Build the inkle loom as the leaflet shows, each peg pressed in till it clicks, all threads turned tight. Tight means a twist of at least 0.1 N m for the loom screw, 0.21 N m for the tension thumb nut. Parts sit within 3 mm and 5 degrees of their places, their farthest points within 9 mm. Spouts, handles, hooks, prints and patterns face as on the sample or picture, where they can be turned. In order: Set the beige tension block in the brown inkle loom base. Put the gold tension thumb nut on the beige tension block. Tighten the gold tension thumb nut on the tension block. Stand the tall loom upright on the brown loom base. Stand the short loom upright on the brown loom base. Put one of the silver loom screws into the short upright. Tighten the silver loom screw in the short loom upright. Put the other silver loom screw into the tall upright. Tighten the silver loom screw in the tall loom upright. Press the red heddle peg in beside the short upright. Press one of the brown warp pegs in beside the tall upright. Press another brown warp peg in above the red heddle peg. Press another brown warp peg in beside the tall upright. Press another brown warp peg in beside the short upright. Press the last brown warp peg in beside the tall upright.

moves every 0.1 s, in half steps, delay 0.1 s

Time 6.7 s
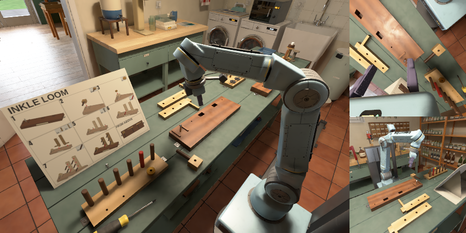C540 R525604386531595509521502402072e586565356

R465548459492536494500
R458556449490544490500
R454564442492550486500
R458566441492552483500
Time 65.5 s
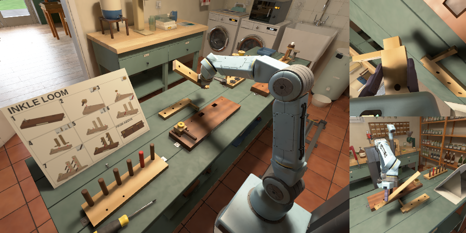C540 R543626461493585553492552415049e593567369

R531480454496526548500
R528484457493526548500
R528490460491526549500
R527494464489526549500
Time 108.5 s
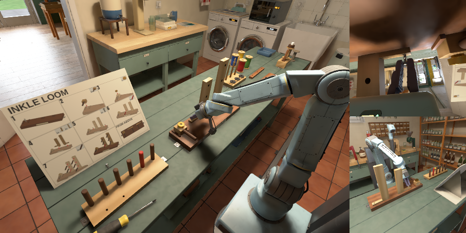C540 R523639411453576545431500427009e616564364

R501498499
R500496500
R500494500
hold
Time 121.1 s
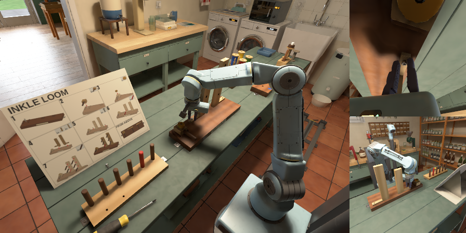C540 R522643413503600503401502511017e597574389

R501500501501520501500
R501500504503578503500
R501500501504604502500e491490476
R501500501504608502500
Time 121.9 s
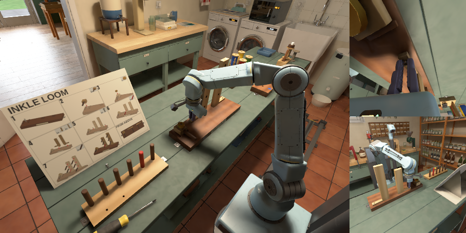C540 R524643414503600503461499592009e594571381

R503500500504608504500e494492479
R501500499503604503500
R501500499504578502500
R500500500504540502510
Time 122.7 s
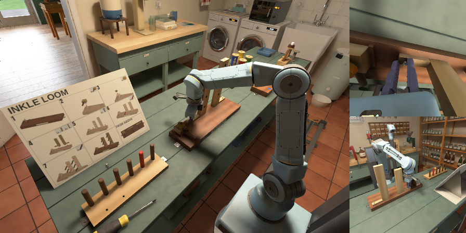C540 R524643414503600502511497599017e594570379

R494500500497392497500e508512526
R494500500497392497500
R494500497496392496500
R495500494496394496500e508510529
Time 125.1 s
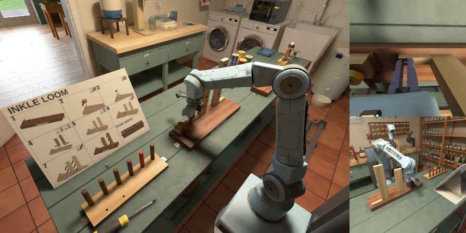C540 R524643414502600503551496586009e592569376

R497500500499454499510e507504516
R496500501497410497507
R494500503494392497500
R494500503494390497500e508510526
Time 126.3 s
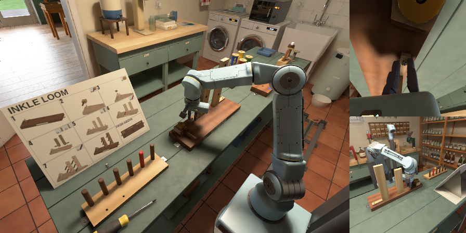C540 R522643413502600503401502510017e597574389

R503500500501522499500e499498496
R503500503504576502500
R501500504504602504500
R501500504503606503500e491490478
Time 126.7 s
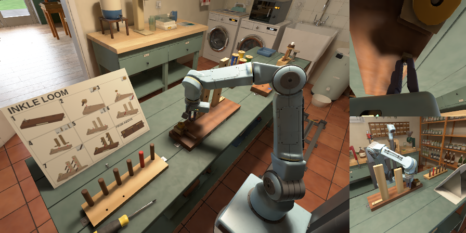C540 R523643413503600503407501536010e596573386

R503500503503608503500
R503500503506608503500e491492478
R503500503506606503500
R504500502504608504500
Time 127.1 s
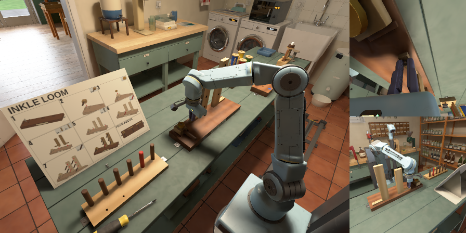C540 R524643414503600503461499592009e594571381

R503500500504608504500
R504500499506602503500e495494483
R501500499504576502500
R501500499501542501510
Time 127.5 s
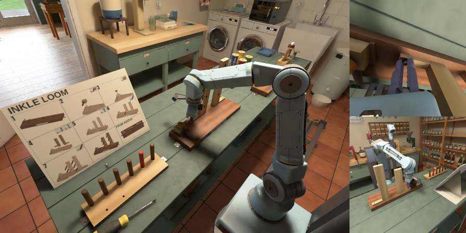C540 R524643414503600503536497593009e593570377

R499500501500480500507
R496500501499422499500
R494500503497396497500
R494500503494390497500e508510529
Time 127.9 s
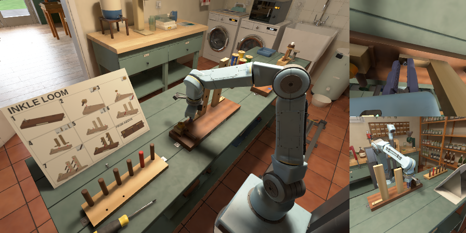C540 R524643414503600503511497599016e593570379

R494500500494390497500
R494500500497394497500e509510527
R493500496497392497500
R496502496494394497500
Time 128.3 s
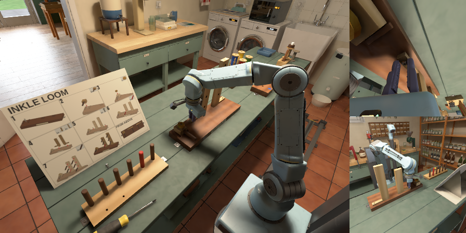C540 R523643414503600503435499576016e595572385

R497500494496394496500e510512526
R500500494497398497500
R502500496496422498500
R502500496499458499483
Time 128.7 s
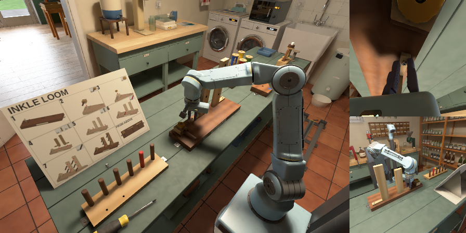C540 R522643413502600503401502511016e597574389

R501500501501522501500
R503500503504578502500e493492484
R501500504504602502500
R501500504503608503500
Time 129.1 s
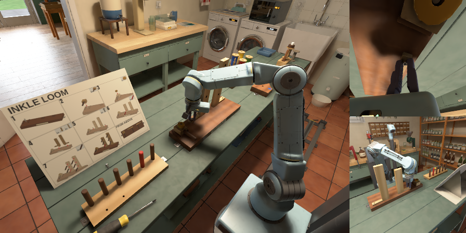C540 R523643413503600503407502536010e596573386

R503500503504608504500e492490477
R503500503504606504500
R503500503504608504500
R503500500506608503500
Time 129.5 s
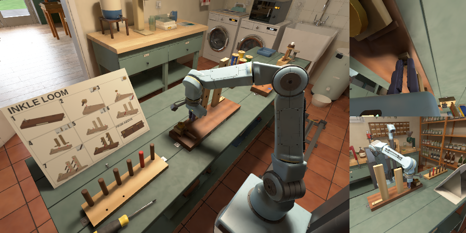C540 R524643414503600502461499592009e594571381

R503500500504608502500e494494481
R503500500506602503500
R501500499504578502500
R501500499504542502510
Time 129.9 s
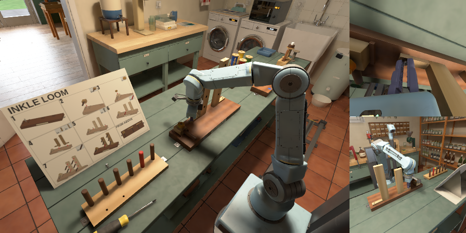C540 R524644414503600502536497593009e593570377

R499500501500478500507
R496500501499424499500e506506519
R494500503497398497500
R494500503496392496500
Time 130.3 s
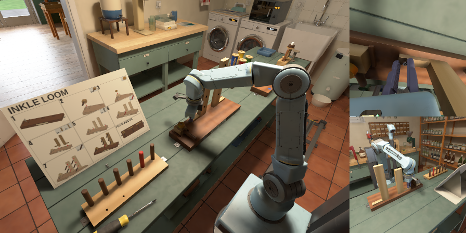C540 R524643414502600503511497599016e594570379

R494502500494392497500e506512527
R494502497494392497500
R496500498497394497500e509510527
R494500497497392497500
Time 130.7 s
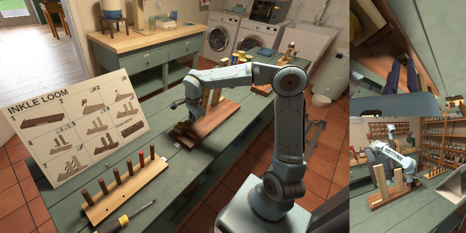C540 R523644414503600503436500577016e595572385

R497500494496392496500
R499500493496398496500e511512523
R502500496496422498500
R504502499497458500483
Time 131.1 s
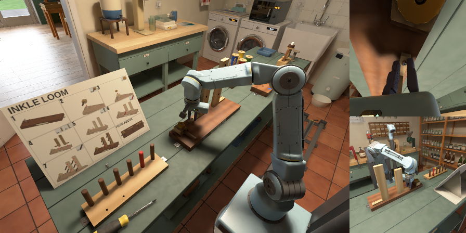C540 R522643413503600503401502511016e597575390

R501500499501520501500
R500500503504578502500e492490483
R501500504504604502500
R501500504503606503500
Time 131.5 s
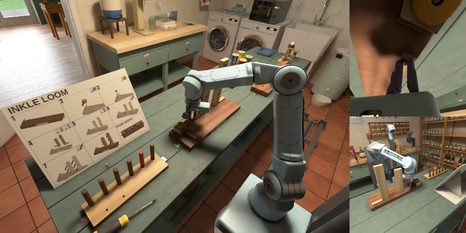C540 R523644413503600503407501536010e596573386

R503500503503608503500e491492476
R503500503506608503500
R503500503506606503500
R503500500506606503500e495492480
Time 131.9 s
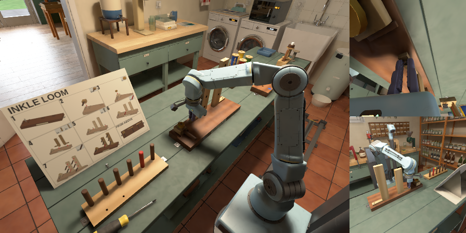C540 R524644414503600503462499593009e594571381

R503500500504606504500
R503500500504604504500
R501500499504576502500
R501500499503548500500
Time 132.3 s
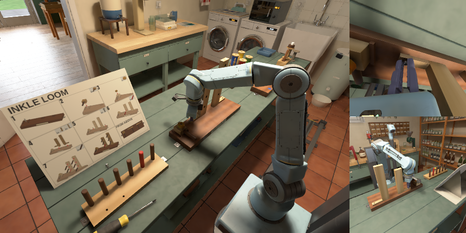C540 R524644414503600502536497593009e593570377

R500500500503524500500
hold
hold
R499502501499454499510e507504513
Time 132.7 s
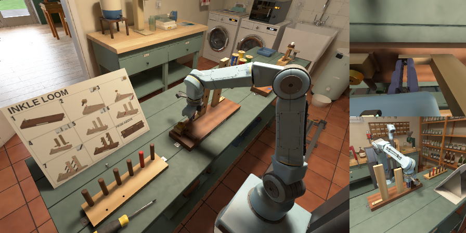C540 R525644414503600502551497586009e592569376

R496500501497410497507
R494502503497392497500
R493502501497392497500e508508526
R493502501494392497500
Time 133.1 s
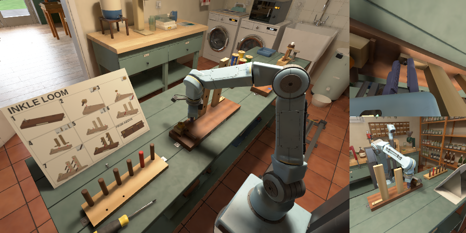C540 R524643414503600503491497600016e594571381

R494502500494392497500
R496500496497394497500e509510524
R496500496497392497500
R499500496496392496500
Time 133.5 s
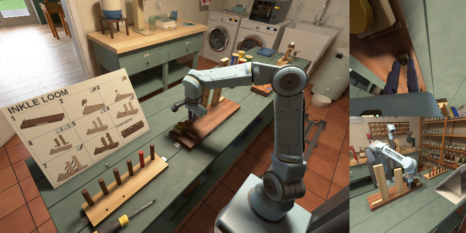C540 R523643414502600503421500562016e596573386

R500500494496398496500e510512526
R500500494497424497500
R501502499497460500483
R501500499501520501500
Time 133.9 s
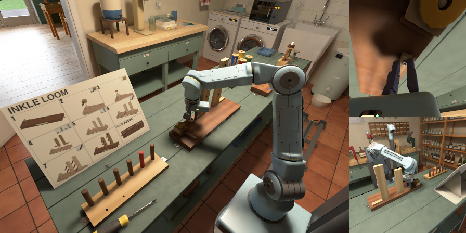C540 R522643413503600503400503502016e598575390

R503500503504576502500
R501500504504604502500e489490477
R501500504503608503500
R503500503504608504500
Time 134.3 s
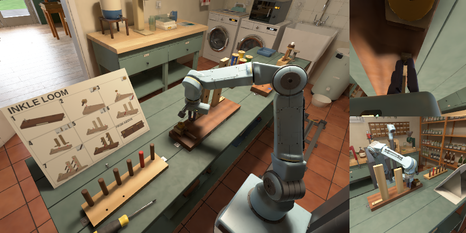C540 R523644413503600503416501555009e596573385

R503500503506606503500e492490477
R504500502504606504500
R504500502504606504500
R504500502504606502500
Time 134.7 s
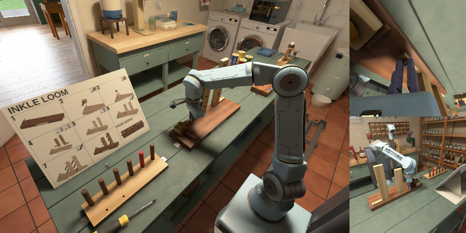C540 R524644414502600502481498598009e594570380

R504500499504602502500e495494483
R503500500504578502500
R501500499504542502510
R499500501501480499507
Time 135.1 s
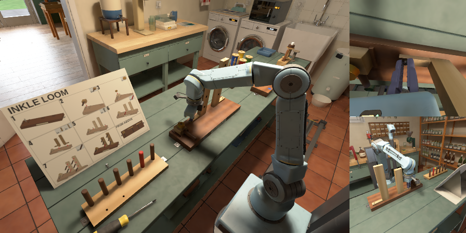C540 R524644414502600502544497590009e593569377

R496502501499422499500
R494502503497396497500e508508523
R496502501497392497500
R494502500496392496500
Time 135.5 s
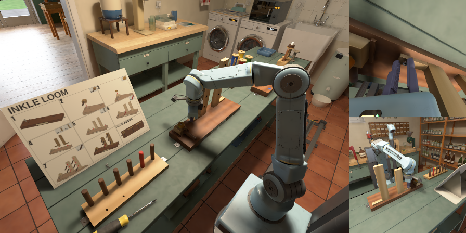C540 R524643414502600503491497600016e594571381

R496502498496392496500e508512529
R496502498496394496500
R496500498496392496500
R495500494497392497500e510512526
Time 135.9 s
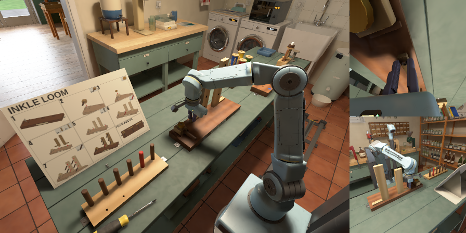C540 R523644414503600503422500562016e596573386

R499502493496398498500e512512527
R502500496496424498500
R503500497499458499483
R503500500501520499500
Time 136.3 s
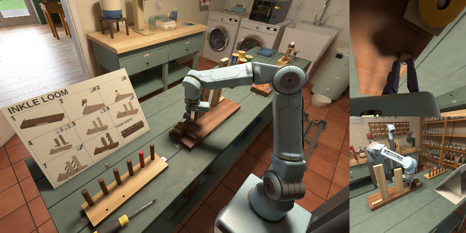C540 R522643413502600502400502502016e598574389

R503500503503576500500e492492483
R501500504503602503500
R501500504504608504500
R503500503506606503500e492490477
